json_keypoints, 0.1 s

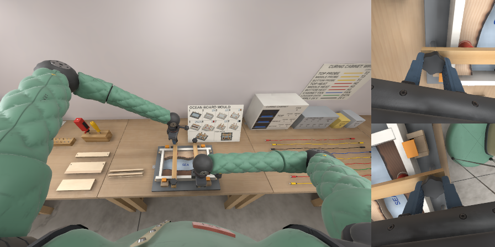R 392 -74 115, 0 1 -100, -100 -1 0, 32. L 669 74 114, 0 0 -100, -98 19 0, 32. Base. Head 0 46. Camera 146 -1 838, 69 0 -72, 0 -100 0
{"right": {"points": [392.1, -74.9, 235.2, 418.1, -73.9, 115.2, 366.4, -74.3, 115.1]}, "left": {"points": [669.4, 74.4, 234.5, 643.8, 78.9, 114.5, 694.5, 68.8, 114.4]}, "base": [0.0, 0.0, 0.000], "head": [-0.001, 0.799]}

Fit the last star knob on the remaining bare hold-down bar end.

{"right": {"points": [391.0, -76.5, 232.1, 400.8, -80.6, 112.1, 381.8, -70.8, 112.1]}, "left": {"points": [669.7, 76.2, 234.2, 662.5, 82.5, 114.1, 678.0, 69.8, 114.2]}, "base": [0.0, -0.1, 0.000], "head": [0.000, 0.796]}
